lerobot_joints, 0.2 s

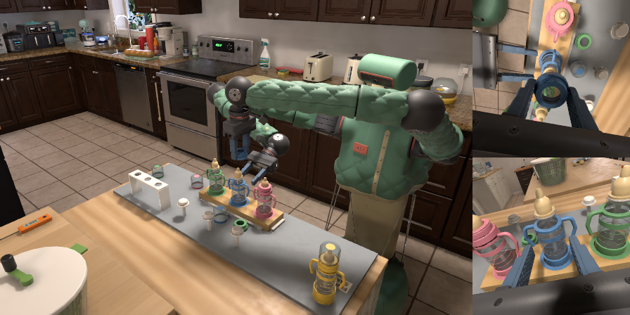R joints 118 64 -117 141 21 -72 95, 694 -259 112, 95 0 -30, -1 -100 0, 53. L joints 121 1 -99 74 -59 91 -21, 744 -250 236, 0 0 -100, 100 -4 0, 47. Torso joints 484. Base. Camera 1522 375 721, -69 -57 -45, -63 78 -1
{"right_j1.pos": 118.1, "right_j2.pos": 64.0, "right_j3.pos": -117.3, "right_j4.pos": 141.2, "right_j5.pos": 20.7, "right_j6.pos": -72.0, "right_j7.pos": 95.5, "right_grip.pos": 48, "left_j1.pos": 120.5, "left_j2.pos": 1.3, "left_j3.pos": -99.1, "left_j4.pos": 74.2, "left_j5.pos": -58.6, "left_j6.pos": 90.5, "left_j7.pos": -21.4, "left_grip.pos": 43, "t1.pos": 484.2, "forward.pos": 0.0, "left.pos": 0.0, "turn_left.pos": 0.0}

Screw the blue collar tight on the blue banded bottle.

{"right_j1.pos": 118.2, "right_j2.pos": 64.0, "right_j3.pos": -117.3, "right_j4.pos": 141.3, "right_j5.pos": 20.7, "right_j6.pos": -72.0, "right_j7.pos": 95.5, "right_grip.pos": 48, "left_j1.pos": 119.4, "left_j2.pos": 0.8, "left_j3.pos": -99.8, "left_j4.pos": 74.9, "left_j5.pos": -59.4, "left_j6.pos": 88.9, "left_j7.pos": -19.4, "left_grip.pos": 38, "t1.pos": 484.4, "forward.pos": 0.1, "left.pos": 0.0, "turn_left.pos": 0.0}
